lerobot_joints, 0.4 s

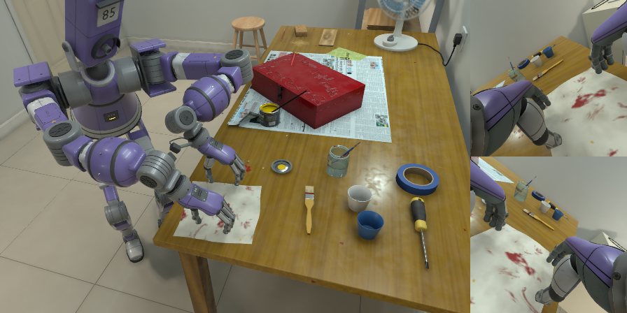R joints 129 -4 -86 38 98 -55 -15, 697 125 48, -2 4 -100, 60 80 2, 62, tips 15 8 125, 21 85 126, 4 86 125, -12 86 122. L joints 140 46 -102 112 61 -101 119, 569 220 47, 5 -1 -100, -59 -80 -2, 62, tips 15 -9 124, 21 -85 126, 4 -86 125, -12 -87 122. Torso joints 213. Camera 1293 -64 767, -71 32 -63, 45 89 -6
{"right_j1.pos": 128.8, "right_j2.pos": -3.5, "right_j3.pos": -86.2, "right_j4.pos": 37.9, "right_j5.pos": 98.3, "right_j6.pos": -55.5, "right_j7.pos": -14.6, "right_grip.pos": 65, "right_thumb_x.pos": 15.1, "right_thumb_y.pos": 8.2, "right_thumb_z.pos": 124.6, "right_index_x.pos": 21.0, "right_index_y.pos": 85.2, "right_index_z.pos": 125.6, "right_middle_x.pos": 4.1, "right_middle_y.pos": 85.6, "right_middle_z.pos": 125.3, "right_ring_x.pos": -12.4, "right_ring_y.pos": 86.0, "right_ring_z.pos": 121.7, "left_j1.pos": 139.7, "left_j2.pos": 45.5, "left_j3.pos": -101.6, "left_j4.pos": 112.3, "left_j5.pos": 61.0, "left_j6.pos": -100.7, "left_j7.pos": 118.8, "left_grip.pos": 64, "left_thumb_x.pos": 15.2, "left_thumb_y.pos": -8.6, "left_thumb_z.pos": 124.5, "left_index_x.pos": 21.0, "left_index_y.pos": -85.3, "left_index_z.pos": 125.6, "left_middle_x.pos": 4.4, "left_middle_y.pos": -85.5, "left_middle_z.pos": 125.4, "left_ring_x.pos": -12.2, "left_ring_y.pos": -86.5, "left_ring_z.pos": 121.7, "t1.pos": 212.8}

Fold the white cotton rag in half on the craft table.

{"right_j1.pos": 126.5, "right_j2.pos": -3.5, "right_j3.pos": -86.3, "right_j4.pos": 37.9, "right_j5.pos": 97.1, "right_j6.pos": -53.7, "right_j7.pos": -15.1, "right_grip.pos": 65, "right_thumb_x.pos": 15.2, "right_thumb_y.pos": 7.9, "right_thumb_z.pos": 124.6, "right_index_x.pos": 20.9, "right_index_y.pos": 85.5, "right_index_z.pos": 125.6, "right_middle_x.pos": 4.1, "right_middle_y.pos": 85.7, "right_middle_z.pos": 125.4, "right_ring_x.pos": -12.4, "right_ring_y.pos": 85.8, "right_ring_z.pos": 121.7, "left_j1.pos": 137.1, "left_j2.pos": 45.4, "left_j3.pos": -102.4, "left_j4.pos": 112.3, "left_j5.pos": 58.6, "left_j6.pos": -99.3, "left_j7.pos": 120.1, "left_grip.pos": 65, "left_thumb_x.pos": 15.3, "left_thumb_y.pos": -8.2, "left_thumb_z.pos": 124.5, "left_index_x.pos": 20.9, "left_index_y.pos": -85.2, "left_index_z.pos": 125.7, "left_middle_x.pos": 4.4, "left_middle_y.pos": -85.6, "left_middle_z.pos": 125.4, "left_ring_x.pos": -12.2, "left_ring_y.pos": -86.4, "left_ring_z.pos": 121.7, "t1.pos": 212.8}
